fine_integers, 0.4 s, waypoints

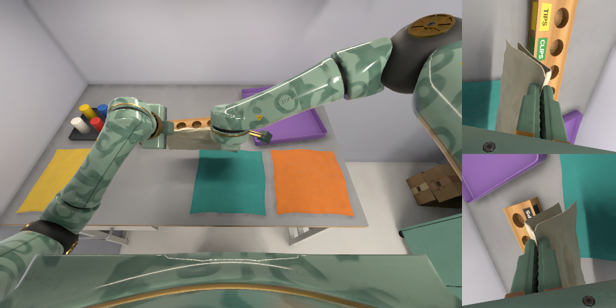R 482 -4 973, 57 -2 -82, -82 3 -57, 2. L 487 194 975, 57 -2 -82, 82 -3 57, 2. Base. Head 0 57. Camera 117 -1 1419, 54 0 -84, 0 -100 0
48184,-424,97321,-18419,19157,-6005,246,48687,19413,97474,19066,18404,5726,240,0,0,0,1,10007

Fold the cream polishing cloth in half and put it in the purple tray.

48141,-349,97340,-18417,19149,-6034,282,48655,19485,97487,19051,18394,5729,236,3372,-9837,-9,-4,10006
